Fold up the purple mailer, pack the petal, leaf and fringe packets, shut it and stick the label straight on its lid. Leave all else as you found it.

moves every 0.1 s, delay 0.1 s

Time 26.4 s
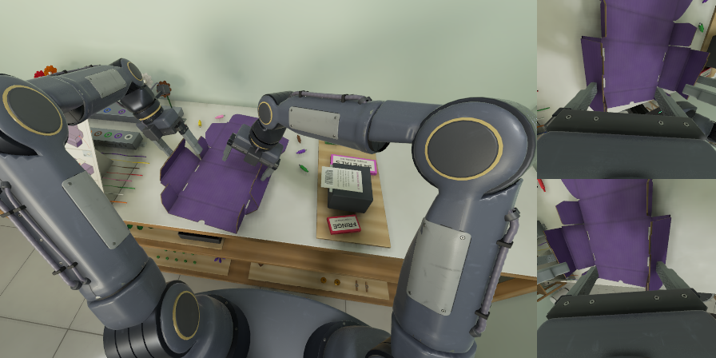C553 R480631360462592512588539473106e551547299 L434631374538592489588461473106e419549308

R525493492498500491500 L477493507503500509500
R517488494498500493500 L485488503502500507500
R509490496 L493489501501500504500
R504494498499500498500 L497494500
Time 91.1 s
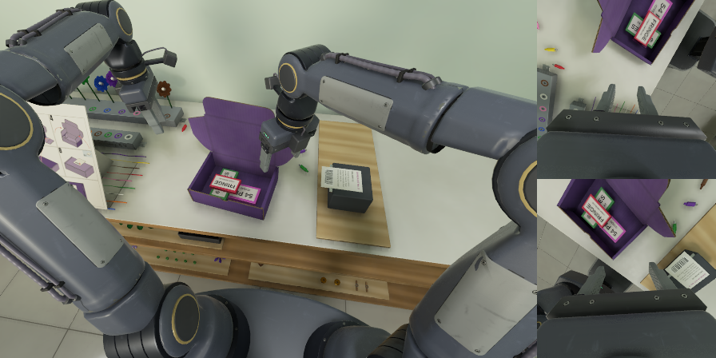C553 R505609348485599507579507561079e556538282 L428606375509599496511495401039e422542298

R521486524504468503500 L522497526501522498500
R510493539504468503496 L522500530501521498500
R502498546504471502500 L520501528500518499500
R501504540503481502496 L514504522500511499500
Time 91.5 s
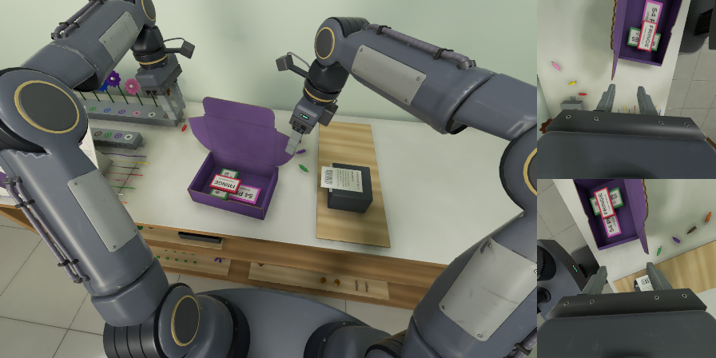C553 R512604361477597504542506591071e563541287 L436605387511599493479496402039e424548311

R504507528502490501500 L509506515
R503505514501496500496 L503503507
R501502506 L501501503
R501500502501500500496
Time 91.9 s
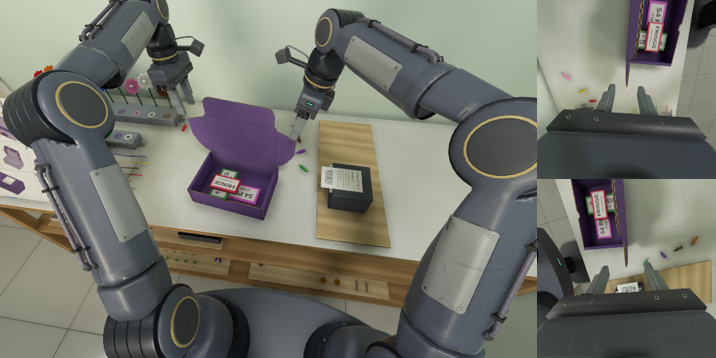C553 R513606372476597503528504596063e560548298 L439607393511599492472496404039e427554319

hold
R501499499500500500496
hold
R500500499500500500496
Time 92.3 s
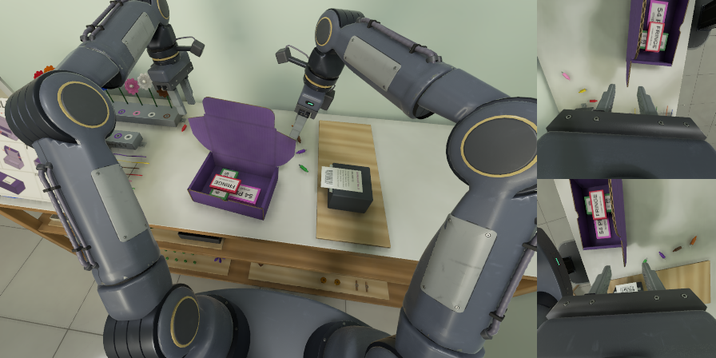C553 R513606372476597503528504596055e560548299 L440607393511599493472496404039e427554319

hold
R500499498500500500496
hold
R500499498500500501496
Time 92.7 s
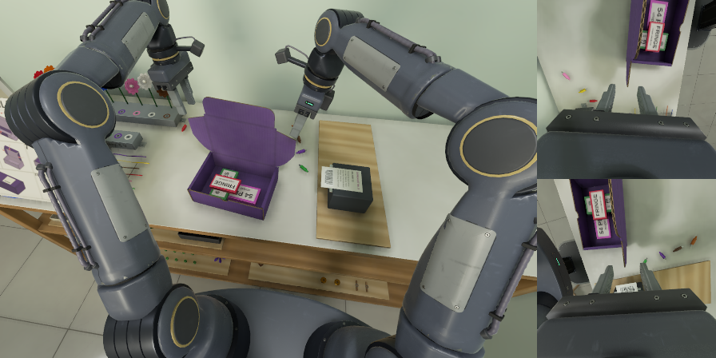C553 R513606372476597503528504596047e560548299 L440607393511599493472496404039e427554319

L501499499
R501499498500500500497
hold
hold
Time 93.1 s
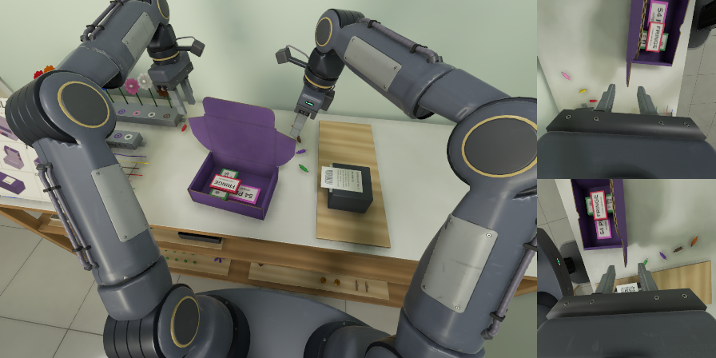C553 R513606372476597503528504596040e560548299 L440607393511599493472496404039e427554319

R498510499501501500495 L502509497501500500496
R496519498501501500490 L503518496501500500491
R496522497501501500500 L503522496501499500500
R496520498501501500470 L503521496501499500461
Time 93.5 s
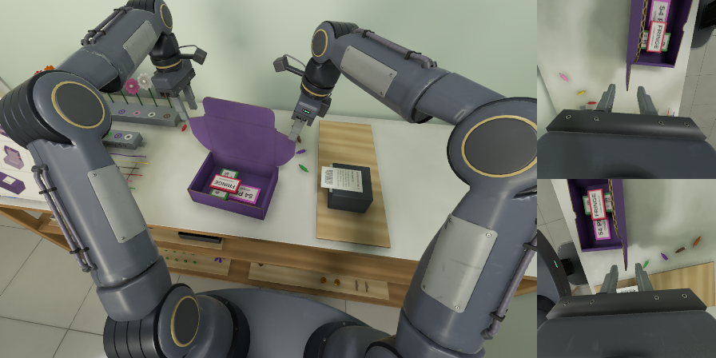C553 R511612371476597504529504596030e560548299 L440613393511599493473497404039e427553318

R497512499 L502512497
R499505499 L501504498
R500502499 L501501499
L501502499
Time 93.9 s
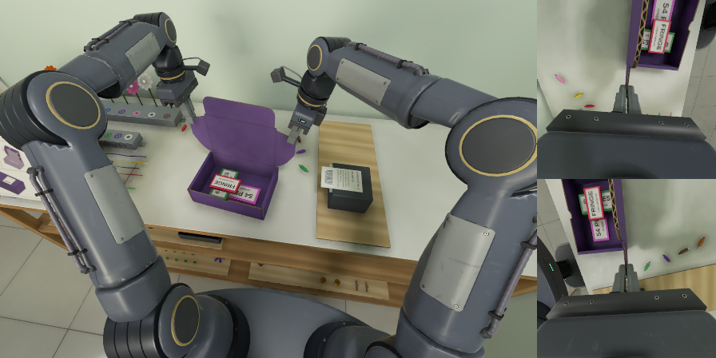C553 R510616372476597505529503596002e560549300 L441618392511599494473498404002e426553317

R500503499
R500503499500500500500
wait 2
R498503495500512499500 L501502495500488500500
R496503491500523499500 L500502490500477501500
R494503489499528499500 L501502487500472501500
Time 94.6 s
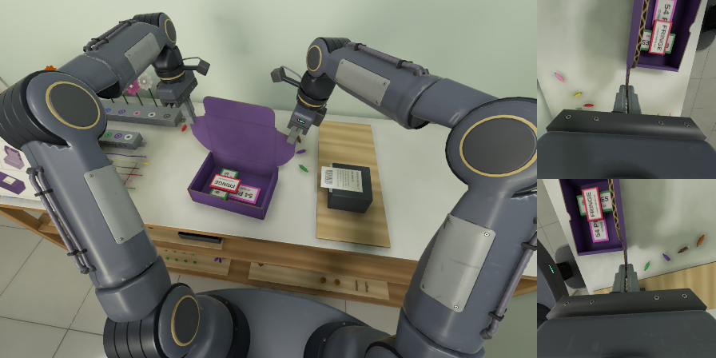C553 R510616371477597507536502593002e560547298 L441617392511599495480498402002e425552316

R493503490499529499500 L502502488500471501500
R492503491499530499500 L503502488500470501500
R492503491499530499500 L504502488500471501500
R491503492499530499500 L505502488500471501500
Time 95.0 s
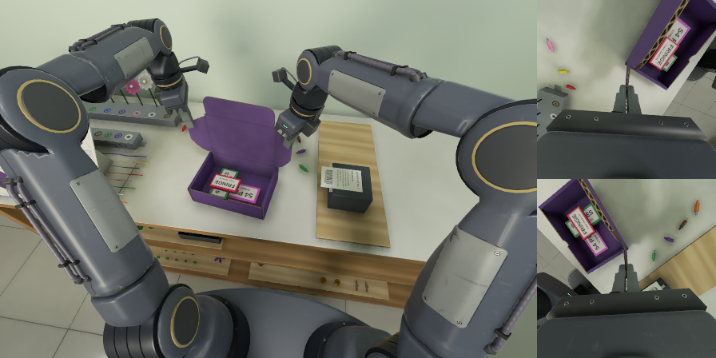C553 R508616368482597516572502570002e556543292 L441617387511599501522499403002e425547309

R490503493500530499500 L507502488500470500500
R489503493500530499500 L507502488500470500500
R489503494500530500500 L508502488501471500500
R489503495500530500500 L509502489501470500500
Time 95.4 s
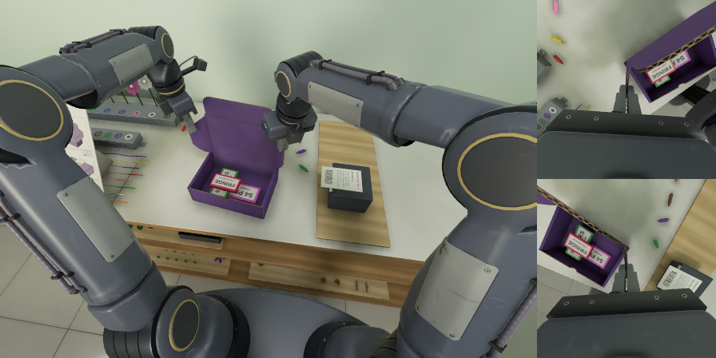C553 R504616365492597523595500531002e548540287 L443617383509599507562500421002e427543303

R489503496501530500500 L509502489501470499500
R488505495504529500500 L509504489503472498500
R488506492508527499500 L508505487507474496500
R489510486514521497500 L504509483512479494500
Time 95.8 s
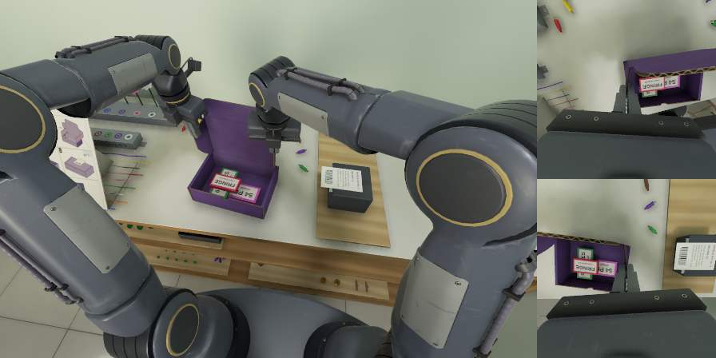C553 R499617363504596528599500487002e538539284 L446618378506599515589501455002e428539295

R490514482519514496500 L501513480517485492500
R492517480521507495500 L498516479520492491500
R494518480522503495500 L496517480521497492500
R496518482521500494500e460505461 L496517483520500494500
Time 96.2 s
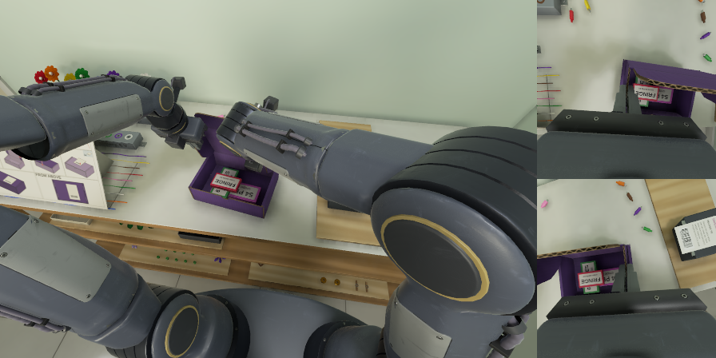C553 R494621357517584551594501465002e527537271 L447623371512590541597498477002e423536278

R497517484518498494500e457511462 L497516485519502495500
R498510490510499496500 L498509491511501497500
L499502496
hold
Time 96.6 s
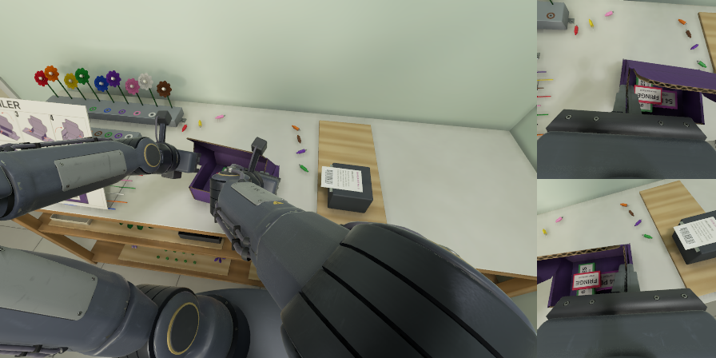C553 R493628351523567571594503467002e512540257 L445629365519575564597497475002e422536269

hold
R501500500501500500500 L501499499500500500520
hold
hold
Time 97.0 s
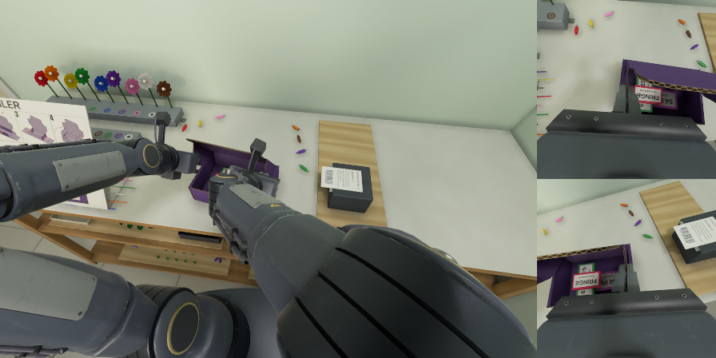C553 R493628351523567571594503467002e512540257 L445629365519575563597497475002e422536268

hold
hold
hold
L500498498
L496488491
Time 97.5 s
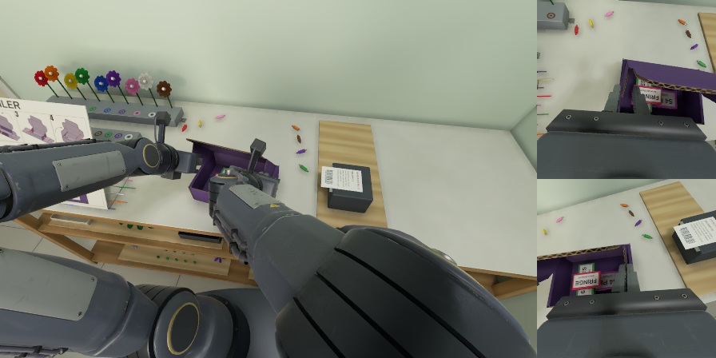C553 R493628351523567571594503467002e512540256 L445629365519575563597497475022e422536268

L491478484498500501500
L483475491491502504500
L477475503483503507500
L483471513476503509500
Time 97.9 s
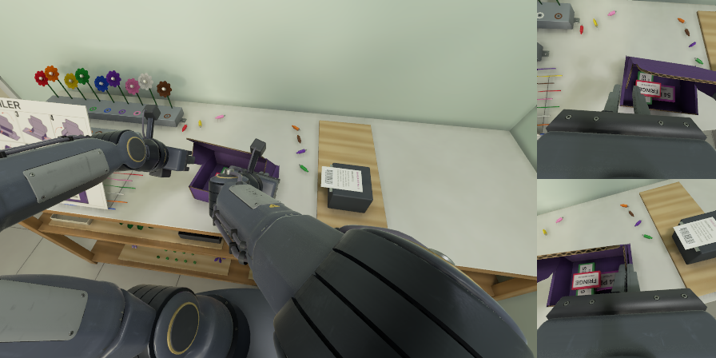C553 R493628351523567571594503467002e511540257 L440621361517579559597498474022e421536260

L496466516472502510503
L515465515473501509500
L531468511475501508511
L544481501481500506500
